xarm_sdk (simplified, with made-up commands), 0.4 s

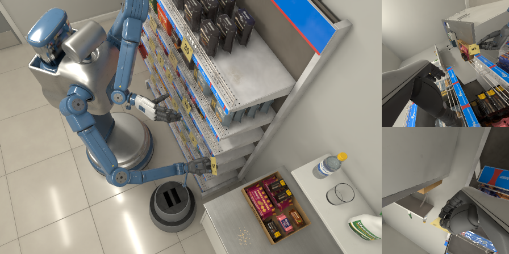R 884 -229 913, 42 -24 87, 78 59 -22, 0, tips 21 58 176, 33 73 177, 9 76 177, -14 61 80, -31 59 72. L 573 -77 1252, 73 65 -20, -67 74 -5, 136, tips 21 16 175, 30 -148 177, 6 -149 178, -18 -150 173, -40 -147 146. Camera 881 -805 2550, -12 44 -89, 94 33 4
right.set_servo_cartesian([883.7, -228.9, 912.7, -14.0, 25.6, -59.1])
right.set_gripper_position(0)
right.move_thumb(21.1, 57.9, 175.9)
right.move_index(33.0, 73.4, 177.3)
right.move_middle(8.9, 75.7, 176.9)
right.move_ring(-14.2, 61.2, 79.5)
right.move_little(-31.0, 59.1, 72.5)
left.set_servo_cartesian([572.8, -77.2, 1251.6, -165.0, 78.2, -122.8])
left.set_gripper_position(850)
left.move_thumb(21.4, 15.5, 175.3)
left.move_index(29.9, -148.5, 177.0)
left.move_middle(5.7, -149.0, 177.9)
left.move_ring(-17.8, -149.9, 172.6)
left.move_little(-39.9, -147.0, 145.9)

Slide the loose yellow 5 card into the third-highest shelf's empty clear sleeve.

right.set_servo_cartesian([880.0, -224.9, 912.5, -14.1, 25.6, -59.1])
right.set_gripper_position(4)
right.move_thumb(23.0, 73.3, 170.3)
right.move_index(30.8, 63.9, 173.7)
right.move_middle(7.9, 68.9, 174.2)
right.move_ring(-14.4, 61.6, 79.1)
right.move_little(-30.4, 59.0, 72.5)
